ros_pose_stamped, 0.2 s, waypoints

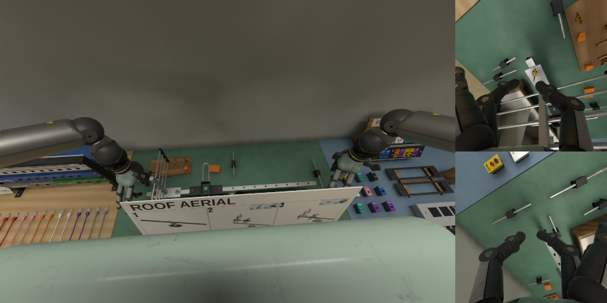R 388 -474 184, 0 0 -100, -92 39 0, 18, tips 0 -19 145, 23 102 129, 0 17 147, -23 101 131. L 377 314 186, -13 -8 -99, 86 -51 -7, 26, tips 0 16 142, 23 -102 129, 0 -28 147, -23 -102 129. Base. Camera 122 -5 845, 52 -4 -85, -7 -100 0
right_pose: {position: {x: 0.3883, y: -0.4742, z: 0.1845}, orientation: {x: 0.554, y: -0.833, z: 0.000, w: 0.001}}
right_gripper: {position: 0.0183}
right_thumb: {thumb_x: 0.0000, thumb_y: -0.0188, thumb_z: 0.1448}
right_index: {index_x: 0.0230, index_y: 0.1023, index_z: 0.1292}
right_middle: {middle_x: 0.0000, middle_y: 0.0172, middle_z: 0.1467}
right_ring: {ring_x: -0.0230, ring_y: 0.1006, ring_z: 0.1310}
left_pose: {position: {x: 0.3765, y: 0.3144, z: 0.1858}, orientation: {x: 0.865, y: 0.495, z: -0.078, w: 0.003}}
left_gripper: {position: 0.0265}
left_thumb: {thumb_x: 0.0000, thumb_y: 0.0163, thumb_z: 0.1417}
left_index: {index_x: 0.0230, index_y: -0.1023, index_z: 0.1292}
left_middle: {middle_x: 0.0000, middle_y: -0.0278, middle_z: 0.1467}
left_ring: {ring_x: -0.0230, ring_y: -0.1022, ring_z: 0.1293}
base: {forward: 0.0000, left: 0.0000, turn_left: 0.000}

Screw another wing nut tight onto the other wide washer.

right_pose: {position: {x: 0.3887, y: -0.4745, z: 0.1842}, orientation: {x: 0.554, y: -0.833, z: 0.000, w: 0.001}}
right_gripper: {position: 0.0186}
right_thumb: {thumb_x: 0.0000, thumb_y: -0.0184, thumb_z: 0.1448}
right_index: {index_x: 0.0230, index_y: 0.1019, index_z: 0.1296}
right_middle: {middle_x: 0.0000, middle_y: 0.0171, middle_z: 0.1466}
right_ring: {ring_x: -0.0230, ring_y: 0.1032, ring_z: 0.1284}
left_pose: {position: {x: 0.4096, y: 0.3363, z: 0.2134}, orientation: {x: 0.803, y: 0.591, z: -0.075, w: 0.013}}
left_gripper: {position: 0.0398}
left_thumb: {thumb_x: 0.0000, thumb_y: 0.0291, thumb_z: 0.1449}
left_index: {index_x: 0.0230, index_y: -0.1018, index_z: 0.1295}
left_middle: {middle_x: 0.0000, middle_y: -0.0275, middle_z: 0.1466}
left_ring: {ring_x: -0.0230, ring_y: -0.1023, ring_z: 0.1292}
base: {forward: 0.0002, left: -0.0001, turn_left: -0.001}
